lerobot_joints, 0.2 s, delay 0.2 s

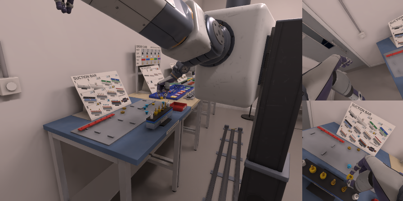R joints 57 67 -73 125 54 -50 52, 473 -188 993, -6 23 -97, 96 28 0, 4, tips 16 33 124, 16 61 126, 6 45 63, -10 42 56, -22 42 51. L joints 157 73 -101 122 98 -115 70, 353 353 1378, 0 0 -100, -88 -48 0, 96, tips 15 12 123, 21 -106 124, 4 -106 125, -13 -107 122, -28 -104 102. Torso joints 783. Base. Camera -115 624 1257, 62 -74 -28, -77 -64 1
{"right_j1.pos": 56.7, "right_j2.pos": 67.4, "right_j3.pos": -72.6, "right_j4.pos": 125.2, "right_j5.pos": 53.6, "right_j6.pos": -50.5, "right_j7.pos": 52.1, "right_grip.pos": 5, "right_thumb_x.pos": 15.6, "right_thumb_y.pos": 33.4, "right_thumb_z.pos": 124.5, "right_index_x.pos": 16.2, "right_index_y.pos": 60.9, "right_index_z.pos": 125.6, "right_middle_x.pos": 6.4, "right_middle_y.pos": 44.6, "right_middle_z.pos": 62.8, "right_ring_x.pos": -10.3, "right_ring_y.pos": 42.3, "right_ring_z.pos": 55.8, "right_little_x.pos": -22.0, "right_little_y.pos": 42.1, "right_little_z.pos": 50.6, "left_j1.pos": 157.4, "left_j2.pos": 72.9, "left_j3.pos": -101.2, "left_j4.pos": 122.0, "left_j5.pos": 98.1, "left_j6.pos": -115.1, "left_j7.pos": 70.2, "left_grip.pos": 100, "left_thumb_x.pos": 15.0, "left_thumb_y.pos": 12.0, "left_thumb_z.pos": 123.1, "left_index_x.pos": 21.1, "left_index_y.pos": -105.7, "left_index_z.pos": 124.2, "left_middle_x.pos": 4.0, "left_middle_y.pos": -106.2, "left_middle_z.pos": 125.3, "left_ring_x.pos": -12.5, "left_ring_y.pos": -106.9, "left_ring_z.pos": 121.5, "left_little_x.pos": -28.1, "left_little_y.pos": -104.4, "left_little_z.pos": 102.2, "t1.pos": 782.8, "forward.pos": 0.0, "left.pos": 0.0, "turn_left.pos": 0.0}

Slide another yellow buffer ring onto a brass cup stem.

{"right_j1.pos": 55.8, "right_j2.pos": 65.0, "right_j3.pos": -74.6, "right_j4.pos": 130.1, "right_j5.pos": 48.3, "right_j6.pos": -52.4, "right_j7.pos": 56.9, "right_grip.pos": 0, "right_thumb_x.pos": 16.4, "right_thumb_y.pos": 43.2, "right_thumb_z.pos": 121.7, "right_index_x.pos": 17.4, "right_index_y.pos": 51.4, "right_index_z.pos": 122.7, "right_middle_x.pos": 6.4, "right_middle_y.pos": 44.7, "right_middle_z.pos": 62.7, "right_ring_x.pos": -10.5, "right_ring_y.pos": 42.5, "right_ring_z.pos": 55.8, "right_little_x.pos": -21.6, "right_little_y.pos": 42.1, "right_little_z.pos": 50.4, "left_j1.pos": 157.4, "left_j2.pos": 72.7, "left_j3.pos": -101.2, "left_j4.pos": 122.0, "left_j5.pos": 98.2, "left_j6.pos": -115.1, "left_j7.pos": 70.3, "left_grip.pos": 100, "left_thumb_x.pos": 15.0, "left_thumb_y.pos": 12.0, "left_thumb_z.pos": 123.1, "left_index_x.pos": 21.1, "left_index_y.pos": -105.6, "left_index_z.pos": 124.2, "left_middle_x.pos": 4.0, "left_middle_y.pos": -106.2, "left_middle_z.pos": 125.3, "left_ring_x.pos": -12.6, "left_ring_y.pos": -106.9, "left_ring_z.pos": 121.5, "left_little_x.pos": -28.2, "left_little_y.pos": -104.4, "left_little_z.pos": 102.2, "t1.pos": 782.4, "forward.pos": 0.0, "left.pos": 0.0, "turn_left.pos": 0.0}
